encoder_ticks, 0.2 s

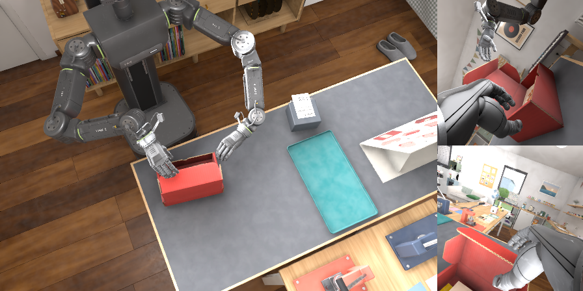R joints 86 41 -65 101 47 -72 74, 637 -126 269, 35 32 -88, 93 -20 30, 55, tips 12 5 105, 17 73 105, 4 73 105, -10 74 102, -23 76 92. L joints 88 33 -110 61 5 47 68, 643 77 92, 25 -56 -79, -5 81 -59, 26, tips 13 -20 104, 18 -58 105, 3 -60 105, -10 -60 102, -23 -62 92. Torso joints 687. Base. Camera 1031 -222 1440, -30 21 -93, 53 85 3
3022,2515,1310,3201,2583,1225,2895,55,12,5,105,17,73,105,4,73,105,-10,74,102,-23,76,92,3052,2423,796,2742,2102,2580,2824,26,13,-20,104,18,-58,105,3,-60,105,-10,-60,102,-23,-62,92,687,0,0,2048

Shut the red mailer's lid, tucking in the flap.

3113,2452,1265,2989,2795,1219,2793,56,12,5,105,17,73,105,3,74,105,-10,74,102,-23,76,91,2995,2379,838,2641,2102,2682,2725,28,13,-19,104,18,-60,105,3,-60,105,-10,-60,102,-23,-62,92,687,0,0,2048
